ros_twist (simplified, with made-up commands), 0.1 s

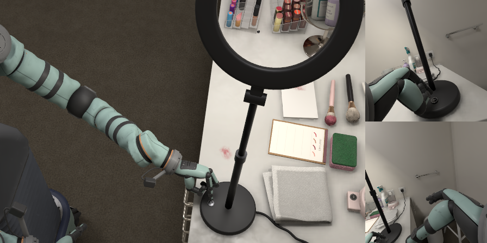R 509 -209 262, 59 63 -51, 78 -61 13, 81, tips 13 -10 103, 18 89 104, 3 90 105. L 713 14 44, 50 -45 -74, -87 -24 -43, 0, tips 18 -37 68, 14 -40 105, 5 -37 62. Camera 696 -482 1190, -6 52 -85, 99 14 2

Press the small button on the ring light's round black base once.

right_twist: {linear: {x: 0.000, y: 0.000, z: 0.000}, angular: {x: 0.00, y: 0.00, z: 0.00}}
right_gripper: {position: 0.081}
right_thumb: {thumb_x: 0.000, thumb_y: 0.000, thumb_z: 0.000}
right_index: {index_x: 0.000, index_y: 0.000, index_z: 0.000}
right_middle: {middle_x: 0.000, middle_y: 0.000, middle_z: 0.000}
left_twist: {linear: {x: 0.008, y: 0.003, z: -0.022}, angular: {x: 0.00, y: 0.00, z: 0.00}}
left_gripper: {position: 0.000}
left_thumb: {thumb_x: 0.000, thumb_y: 0.000, thumb_z: 0.000}
left_index: {index_x: 0.000, index_y: 0.000, index_z: 0.000}
left_middle: {middle_x: 0.000, middle_y: 0.000, middle_z: 0.000}
